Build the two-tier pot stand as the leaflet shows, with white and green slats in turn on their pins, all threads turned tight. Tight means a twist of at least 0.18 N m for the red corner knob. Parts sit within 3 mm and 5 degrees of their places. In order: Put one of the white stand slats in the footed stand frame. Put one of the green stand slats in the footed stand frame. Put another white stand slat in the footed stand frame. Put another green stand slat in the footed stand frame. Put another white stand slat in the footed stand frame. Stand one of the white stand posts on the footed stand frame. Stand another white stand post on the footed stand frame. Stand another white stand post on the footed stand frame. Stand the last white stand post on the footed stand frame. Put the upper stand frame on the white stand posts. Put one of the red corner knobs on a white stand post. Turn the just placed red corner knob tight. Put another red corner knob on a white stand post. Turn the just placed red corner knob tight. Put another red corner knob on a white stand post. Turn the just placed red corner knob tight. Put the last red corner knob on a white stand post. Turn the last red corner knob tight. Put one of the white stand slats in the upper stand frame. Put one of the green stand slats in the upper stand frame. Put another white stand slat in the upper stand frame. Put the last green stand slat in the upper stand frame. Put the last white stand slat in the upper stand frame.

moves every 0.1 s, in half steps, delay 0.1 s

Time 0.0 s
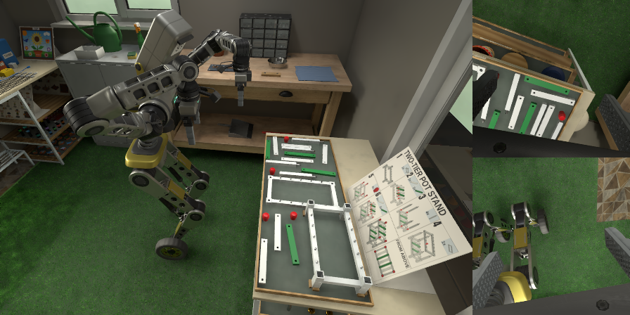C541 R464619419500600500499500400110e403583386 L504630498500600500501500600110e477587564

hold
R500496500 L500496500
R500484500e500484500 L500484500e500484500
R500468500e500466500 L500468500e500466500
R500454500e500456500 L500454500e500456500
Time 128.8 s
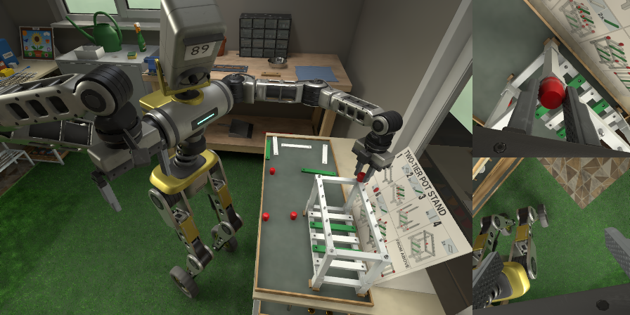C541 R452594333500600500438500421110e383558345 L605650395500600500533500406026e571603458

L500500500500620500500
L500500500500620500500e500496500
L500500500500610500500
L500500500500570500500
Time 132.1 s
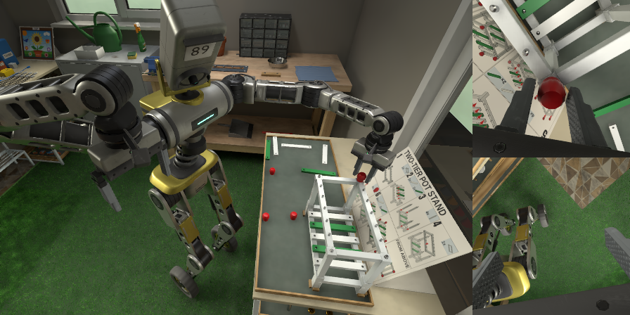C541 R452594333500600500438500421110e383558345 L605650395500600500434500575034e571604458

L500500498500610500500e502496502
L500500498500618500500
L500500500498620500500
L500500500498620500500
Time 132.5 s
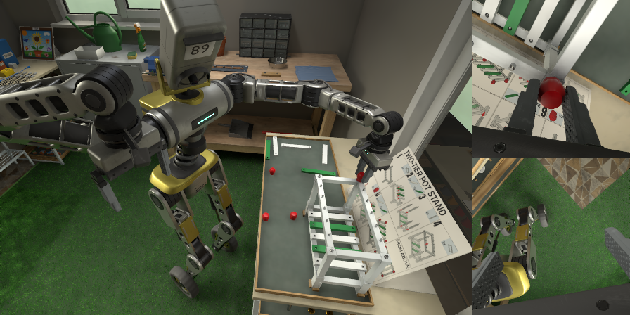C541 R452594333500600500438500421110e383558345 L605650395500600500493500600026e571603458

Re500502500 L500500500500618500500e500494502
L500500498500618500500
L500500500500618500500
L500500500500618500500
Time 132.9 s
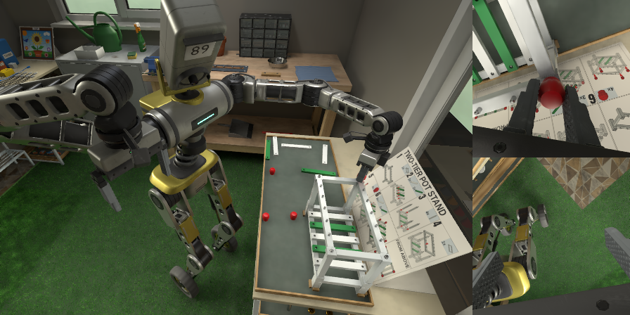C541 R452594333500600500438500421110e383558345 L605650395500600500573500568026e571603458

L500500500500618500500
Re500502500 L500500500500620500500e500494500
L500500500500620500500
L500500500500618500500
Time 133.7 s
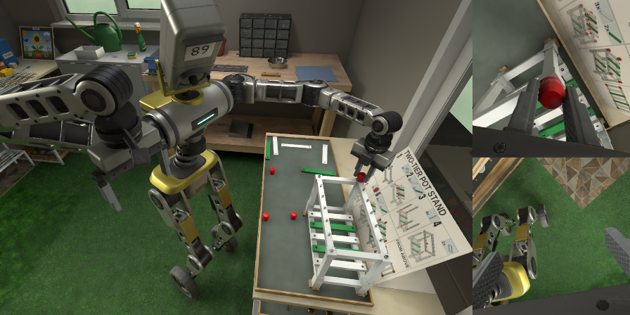C541 R452594333500600500438500421110e383558345 L605650395500600500553500415026e571603459

L500500500500618500500
L500500500500620500500e498494500
L500500500500620500500
L502500500500610500500
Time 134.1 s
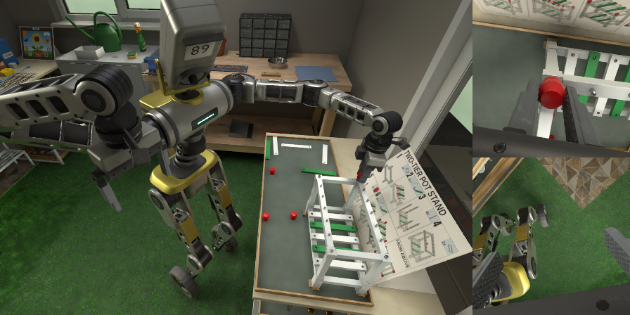C541 R452594333500600500438500421110e383558345 L605650395500600500467500405026e571602459

L502500500500570500500
hold
hold
hold
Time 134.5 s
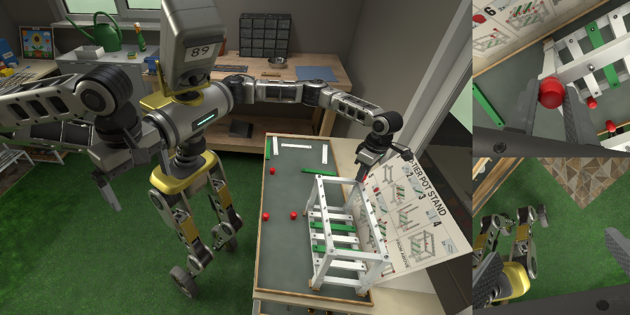C541 R452594333500600500438500421110e384558345 L605650395499600500424500435026e571603458

L500500500500452498510
L500500500500402498509e500496504
L500500500500382500500
L500500500500382500500
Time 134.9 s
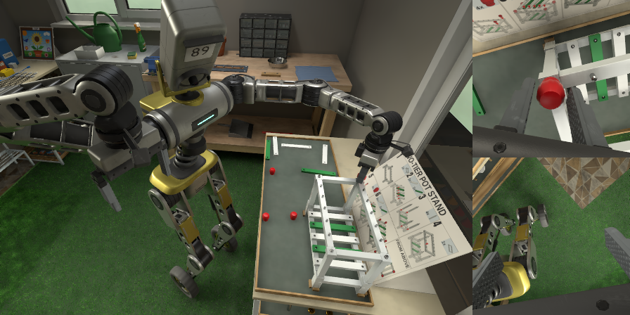C541 R452594333500600500438500421110e384558345 L605650395500600500451500413035e571603459

L500502500500382500500
L500500500500382500500e500500500
L500500500500380500500
L500500500500380500500
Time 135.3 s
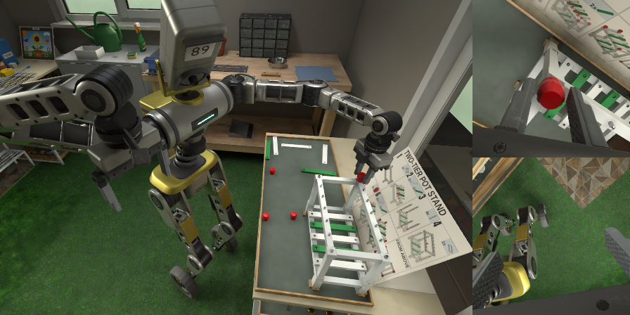C541 R452594333500600500438500421110e383558345 L605650395500600500536500407035e571603459

L500502500500382502500e498498500
L500500500500382500500
L500498500500382500500
L500500500500382500500
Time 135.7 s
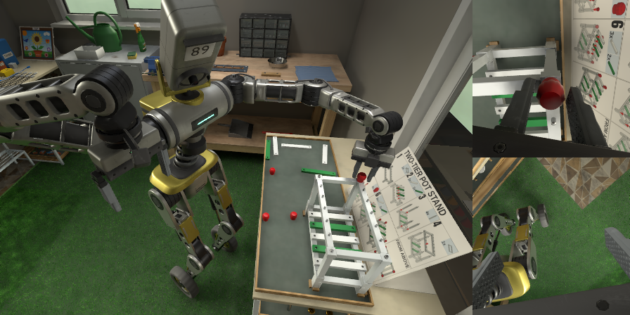C541 R452594333500600500438500421110e383558345 L605650395500600500595500469035e571603459

L500502500500380500500e500500498
L500500500500380500500
L500498500500382500500
L500500500500382502500
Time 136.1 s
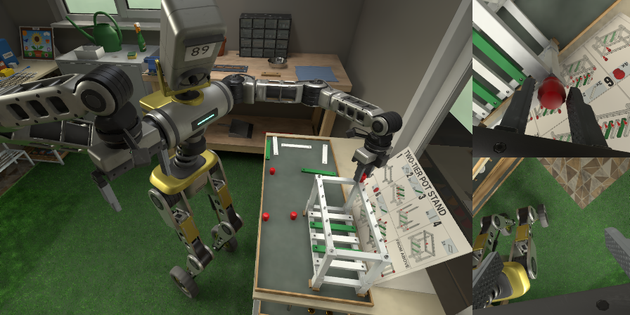C541 R452594333500600500438500421110e383558345 L605650395500600500584500554035e571603459

L500500500500382500500e498500500
L500500500500382500500
L500500500500382500500
L500502500500382500500e502500500
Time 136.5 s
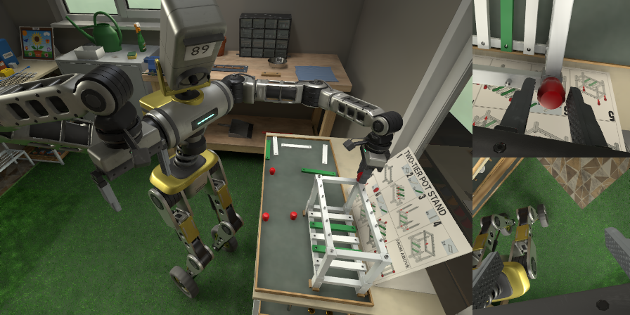C541 R452594333500600500438500421110e383558345 L605650395500600500511500599035e571604458

L500500500500382500500
L500500500500396500500
L500500500500478500500
L498500500500568500465e502496502
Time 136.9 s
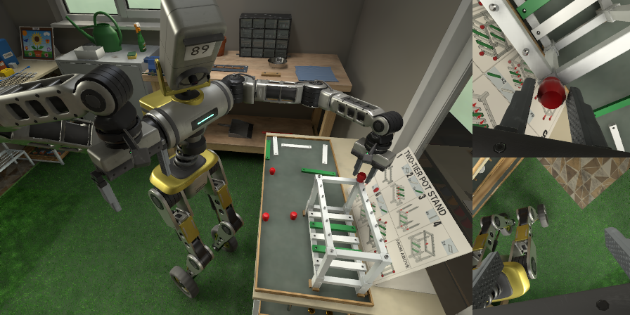C541 R452594333500600500438500421110e383558345 L606650395500600500433500575035e571604458

L498500500500612500500
L500500500500618500500
L500500498500618500500e502496500
L500500498500618500500
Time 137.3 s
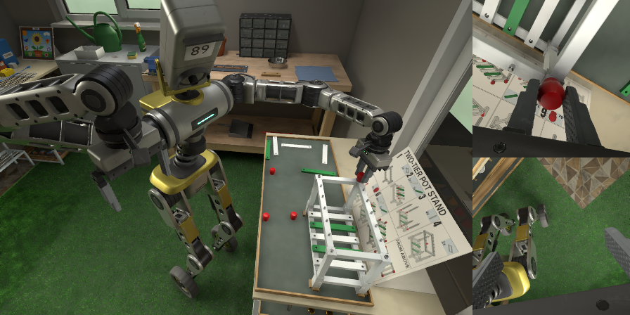C541 R452594333500600500438500421110e383558345 L605650396500600500493500600026e571604458

L500500500498620500500
L500500500498620500500
Re500502500 L500500498500618500500e500494500
L500498498500618500500
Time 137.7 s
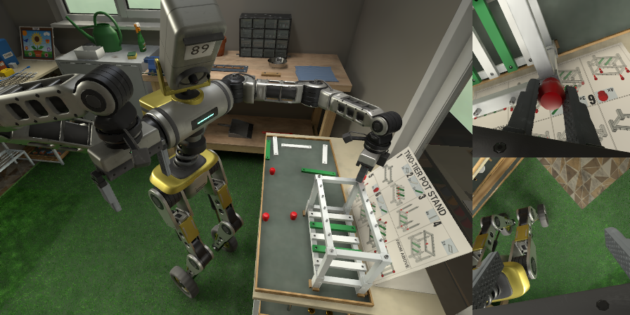C541 R452594333500600500438500421110e383558345 L605650396500600500573500568026e571604459

L500498500500618502500
L500498500500618502500
L500498500500618500500
L500498500500620500500e498494498
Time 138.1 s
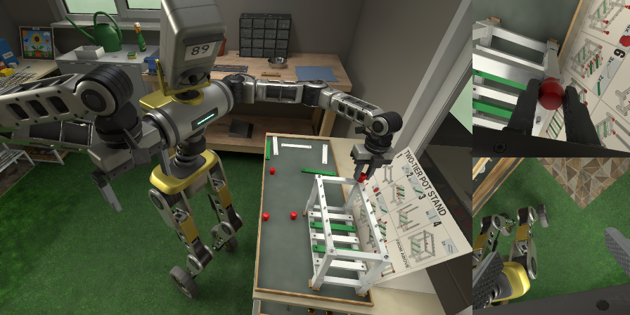C541 R452594333500600500438500421110e383558345 L605650395500600500599500488026e571603458

L500498498500620502500
L500498498500618500500
L500498500500620500500
Re500502500 L502498500500620500500e500494500
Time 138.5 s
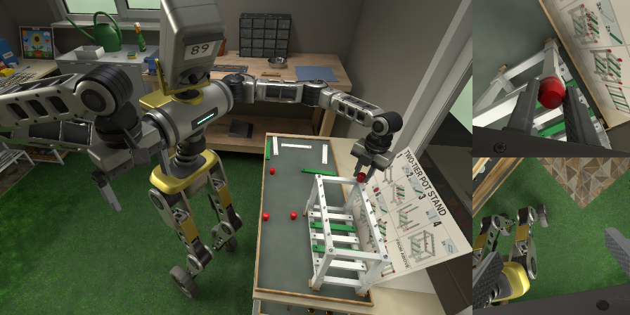C541 R452594333500600500438500421110e383558345 L605650395500600500554500416027e571603458

L502498500500622500500
L500500498500622500500
L500500498500622500500
L498500500498614500500e500496504
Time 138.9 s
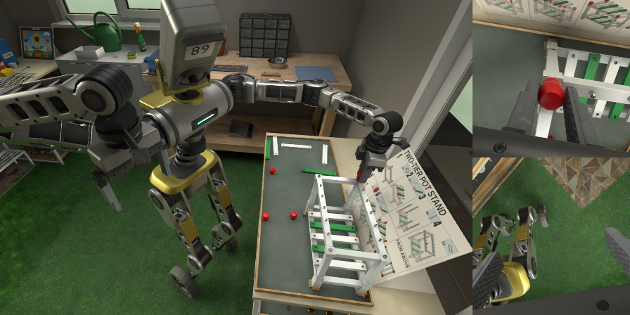C541 R452594333500600500438500421110e383558345 L606650395500600500470500405028e571603458

L498500500498572500500
L500500500500528500500
hold
hold
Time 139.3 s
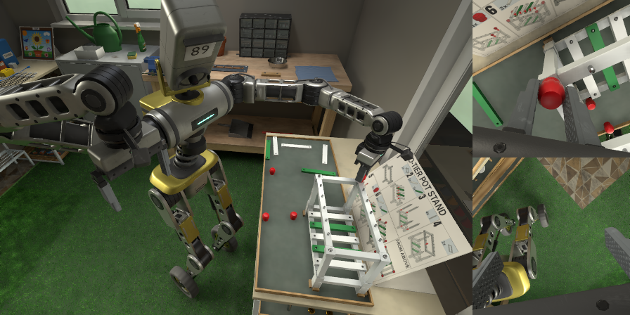C541 R452594333500600500438500421110e383558345 L605650396500600500425500433027e571602459

L500500498500502500511
hold
hold
hold
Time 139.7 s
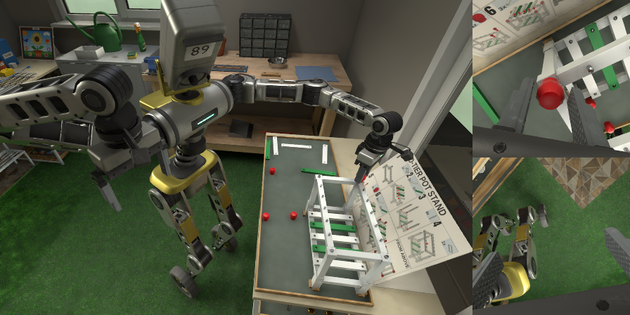C541 R452594333500600500438500421110e383558345 L605650395500600500425500434037e571602458

L500500502
hold
hold
hold
L500480500
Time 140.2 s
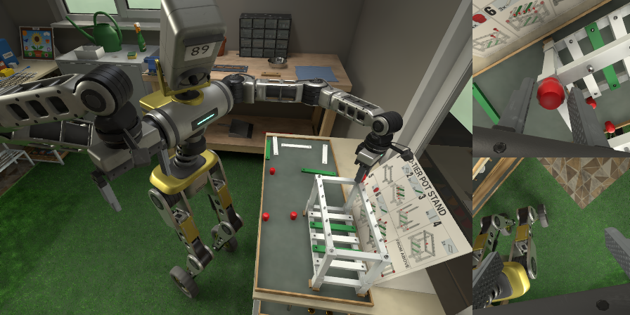C541 R452594333500600500438500421110e383558345 L605650395500600500425500434037e571602458

L496462504
L476468526500498500500
L451494551502494502505
L432526572504488504500
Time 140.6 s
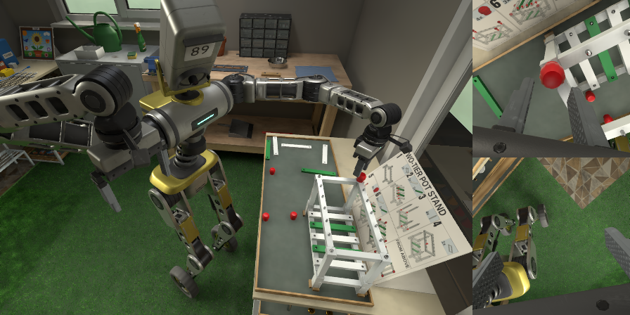C541 R452594333500600500438500421110e383558345 L602645399500600500426500433037e571600462

L419550583506484506500e496524600
L413562588506482508500e490520599
L411566588507480510494
L413568588507478510500
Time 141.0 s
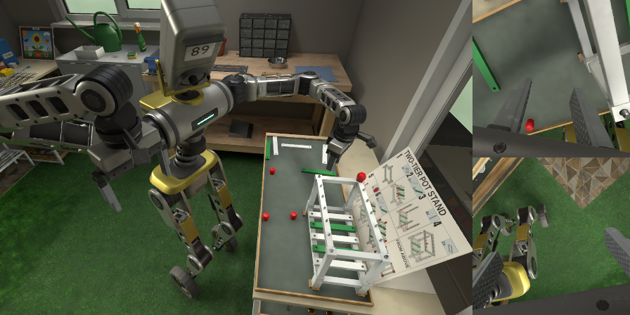C541 R452594333500600500438500421110e383558345 L585655417496600504434500425042e571604482

L415570587507478510500
L415570585507478510500
L415572585507478510500
L415574583505478510500
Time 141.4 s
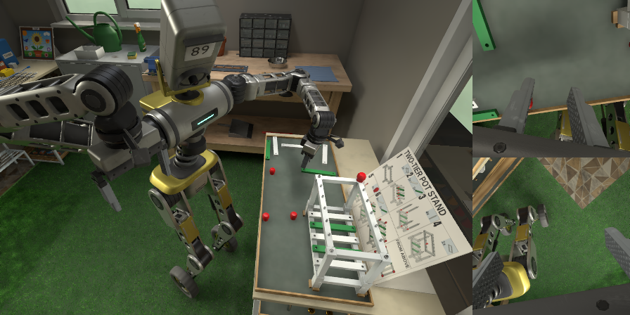C541 R452594333500600500438500421110e383558345 L567670435489599507447500415036e565609501

L417574581505480510500
L421576579504484508500
L426576573502486506500
L443564556500490504500
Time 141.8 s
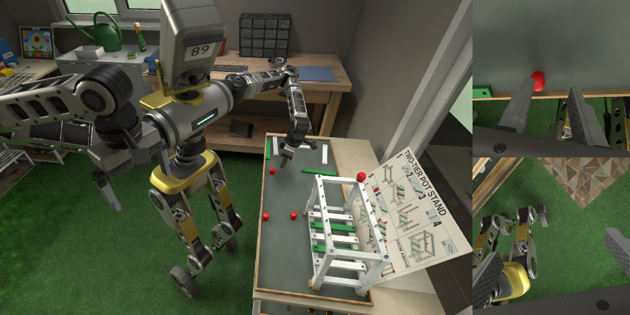C541 R452594333500600500438500421110e383558345 L549686453482598508459500409036e556611516

L462548536
L483526517
hold
L500500500
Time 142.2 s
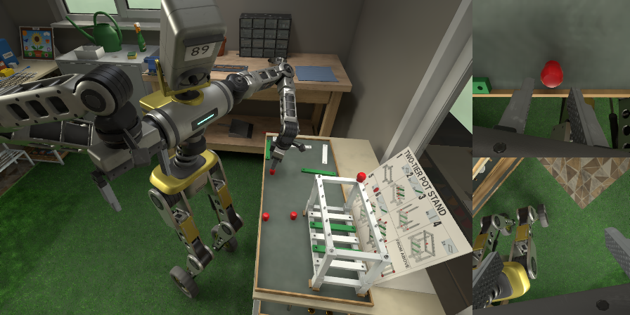C541 R452594333500600500438500421110e383558345 L542695459481598507462500408036e551611521

hold
L500502500
L498518500
L496536500
L496544500
L496540502
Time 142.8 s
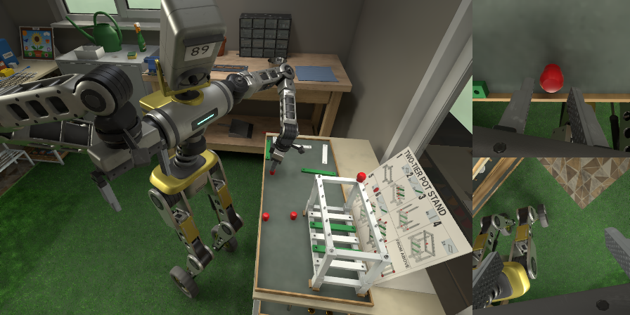C541 R452594333500600500438500421110e383558345 L542699459481598508462500408036e552612520

L498524502
L500508500500500500500
hold
hold
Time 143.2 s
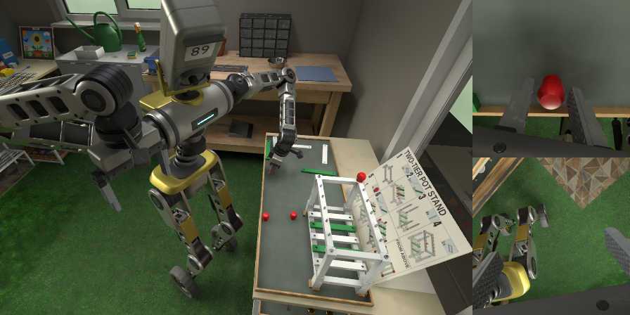C541 R452594333500600500438500421110e383558345 L541705460481598508462500408036e553615518

L500500500500500500463
hold
hold
hold
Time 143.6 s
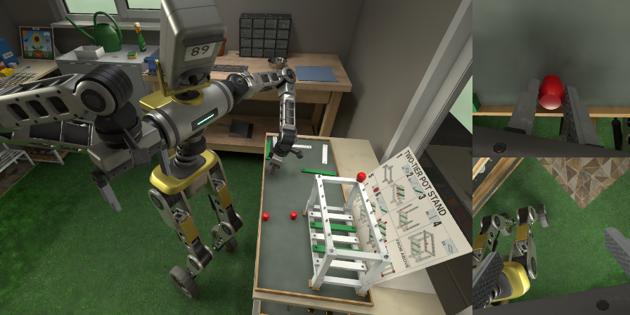C541 R452594333500600500438500421110e383558345 L541705460481598508462500407026e553615518

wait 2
L502480498500498500500
L505456492500492500500
L516434471500470500500
L527420448500446500500
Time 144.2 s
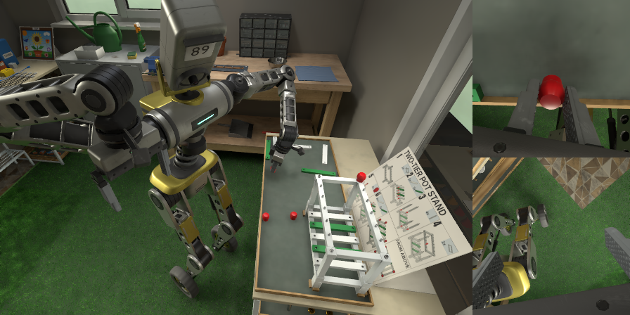C541 R452594333500600500438500421110e383558345 L542698458480598507467500406026e553613519

L532414434500426500500
L533416426500412500500e517488483
L533424426500406502500e521484479
L534430430500406502500e520488475
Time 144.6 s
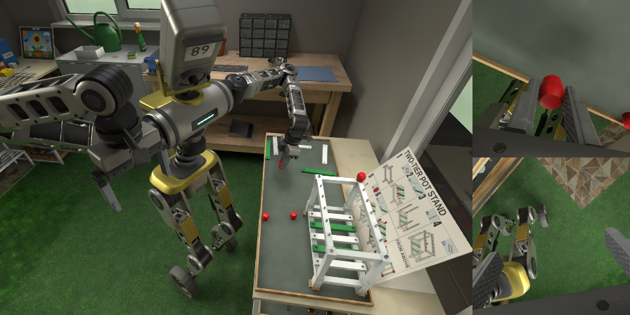C541 R452594333500600500438500421110e383558345 L549680444480598495524500403026e554610517

L532434432500406500500
L534436432500406500500
L536436434500406500500
L536436432500406500500
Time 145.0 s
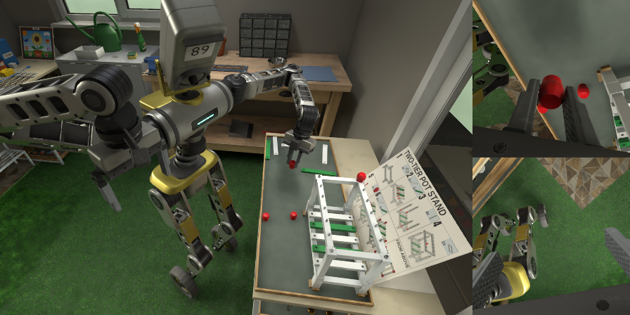C541 R452594333500600500438500421110e383558345 L556666429488598484581500441026e559608511

L538434430500406500500
L539430425500408500500
Re500500500 L543428419500412498500e535474416
L543432415500422498500
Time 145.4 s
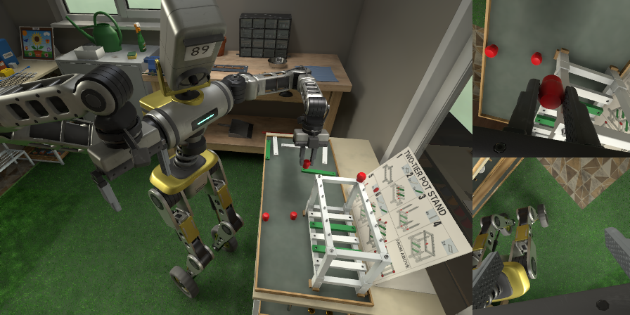C541 R452594333500600500438500421110e383558345 L565651413501598480600500506026e566606499

L536452430498448500500
L525474448498476500500
L514490475
L505498492500498500500
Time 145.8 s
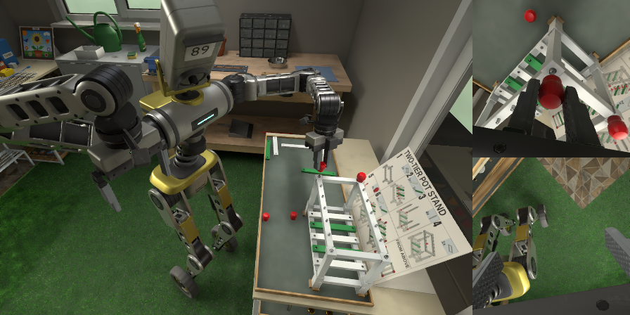C541 R452594333500600500438500421110e383558345 L571642400508598481593500538026e571602482

hold
hold
hold
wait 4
L498514500
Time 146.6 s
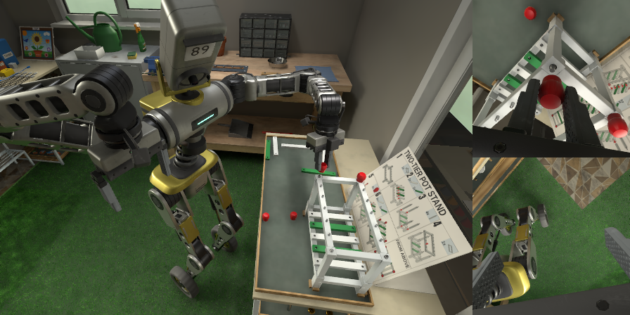C541 R452594333500600500438500421110e383558345 L572642399508598481592500538026e571602481

L498528500
L500534500
L500532500
L500520500
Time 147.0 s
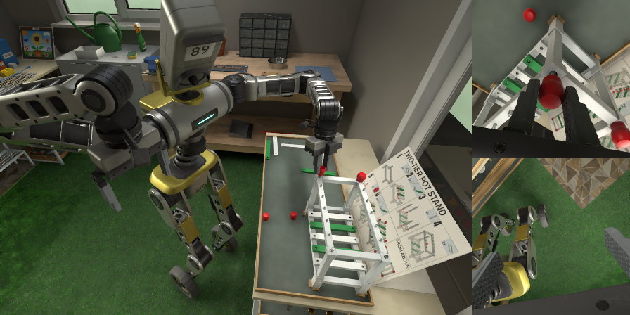C541 R452594333500600500438500421110e383558345 L571647399507598481592500538026e571604481

hold
L500506500500500500500
hold
L500506500500504500500
L500506500500530500500
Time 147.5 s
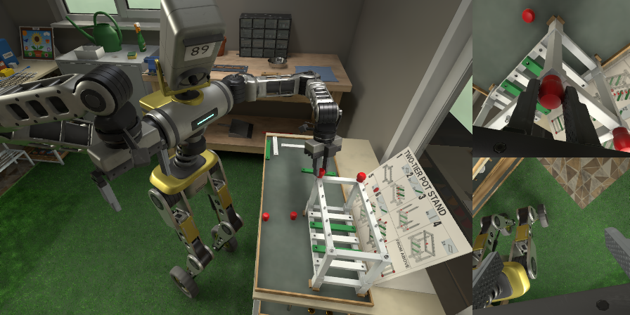C541 R452594333500600500438500421110e383558345 L571649399508598481593500538026e571604482

L500506500500558500500
L500506500500572500500
L500506500500574500500e500500502
L500504500500574500500
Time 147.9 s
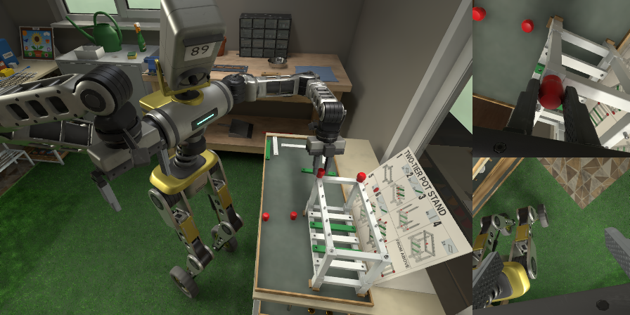C541 R452594333500600500438500421110e383558345 L571649399499598479600500497026e571605483

L498504500500574500500
L498504500500574500500
L500504500500574500500
L500504500500576500500
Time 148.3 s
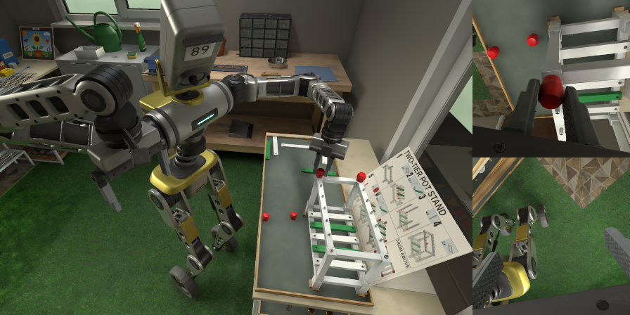C541 R452594333500600500438500421110e383558345 L571649400488598482584500446026e571606481

L500504500500576500500e503500478
L498504500500574500500
L498504500500574500500
L498504500500574500500
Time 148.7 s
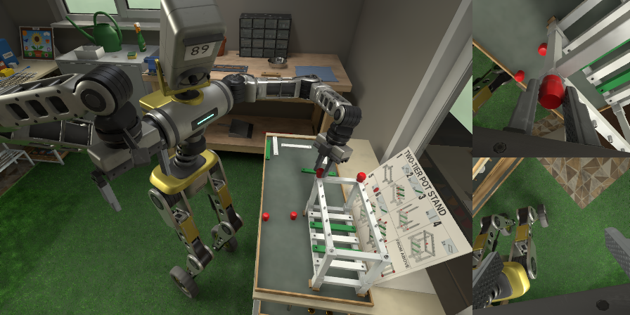C541 R452594333500600500438500421110e383558345 L571649400481598491543500410026e572606476

L500504500500570500500
L500504500500544500500
L500504500500516500500
L500504500500504500500
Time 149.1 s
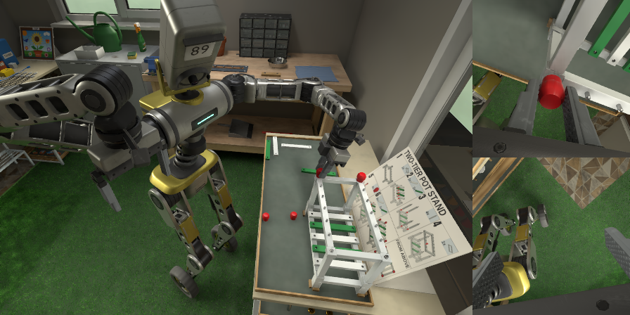C541 R452594333500600500438500421110e383558345 L571649400479598499505500400026e572606471

hold
L500504500500498500515
L500504500500488500500
L500504500500472500500e501494510
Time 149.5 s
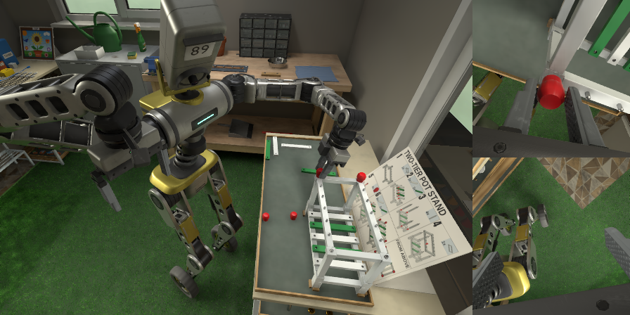C541 R452594333500600500438500421110e383558345 L571649400479598499506500400041e572606471

L500500500500440498500
L500498500502408496500
L502498500504392494500
L500500500507388492500e499488518
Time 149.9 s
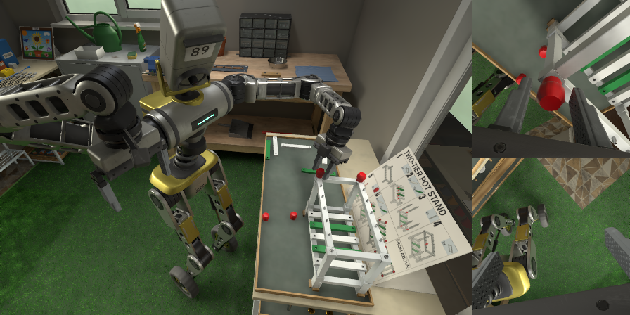C541 R452594333500600500438500421110e383558345 L571649400484598490555500416041e572606475

L500500500510388493500
L502498500510390495500
L502500500512390497500
L500500500512388499500e501486482
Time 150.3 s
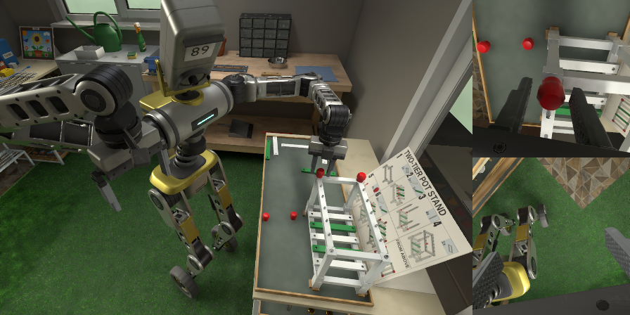C541 R452594333500600500438500421110e383558345 L571649400498599490599500484041e571604477

L500500500510388503500
L500498500510388505500
L500500500508390505500
L500500500504390504500
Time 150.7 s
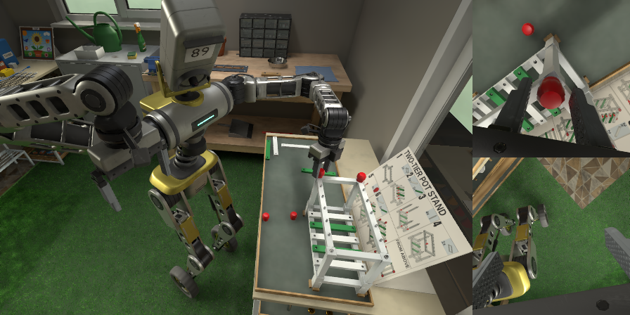C541 R452594333500600500438500421110e384559345 L571649400501600498578500562041e572602473

L500500500502388502500e500494498
L498500500500388502500
L500500500500390500500
L500500500500398500500
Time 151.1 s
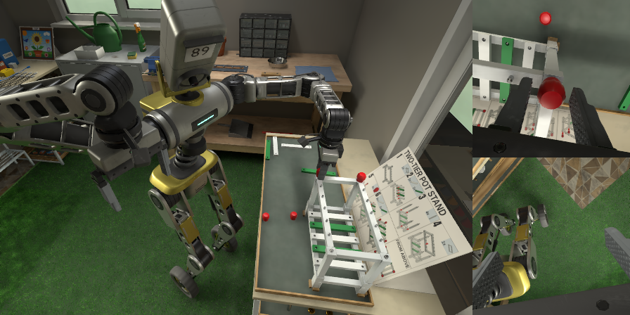C541 R452594333500600500438500421110e384559345 L571649400500600500507500600041e572601472

L500500500500436500500
L500500500500476500500
hold
hold
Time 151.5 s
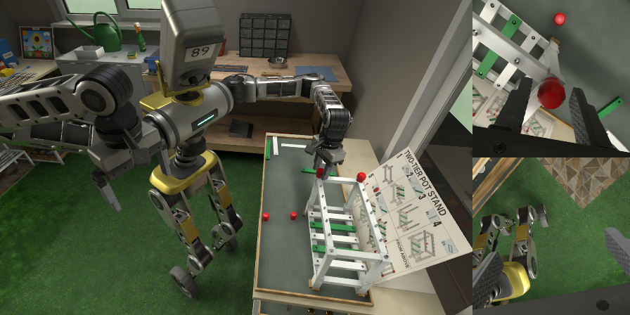C541 R452594333500600500438500421110e384559345 L571649400500600500468500595041e572602471

L500500500500512500460
L500500500500530500500
L500502500500564500500e500498502
L500502500500594500500
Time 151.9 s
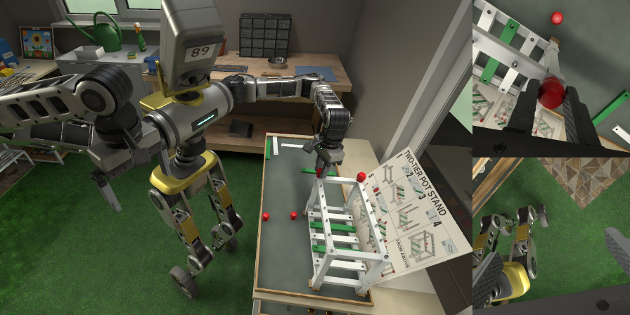C541 R452594333500600500438500421110e384559345 L571649400500600500484500599026e572602471

L500502500500608500500
L500502500500612500500e500502500
L500502500500614500500
L500502500500614500500
